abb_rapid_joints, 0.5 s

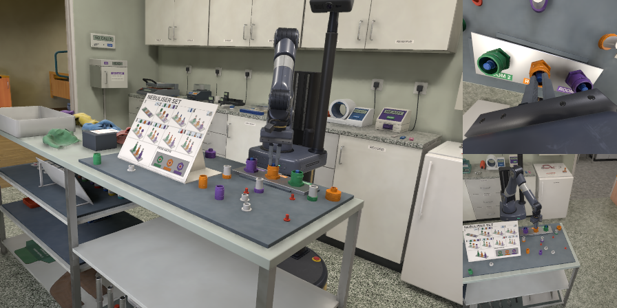R joints -33 34 90 0 56 0, 432 238 85, 0 0 -100, 54 -84 0, 12. Torso joints 499. Base. Camera 1471 933 421, -73 -63 -25, -66 74 6
MoveAbsJ [-32.6,34.2,90.1,-0.2,55.8,0.3], vmax, fine, tool0;
g_MoveTo 12.0;
Set_torso [499.4];
Set_base [0.0,0.0,0.0];

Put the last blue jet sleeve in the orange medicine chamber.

MoveAbsJ [-32.6,34.2,90.1,-0.2,55.6,0.3], vmax, fine, tool0;
g_MoveTo 27.0;
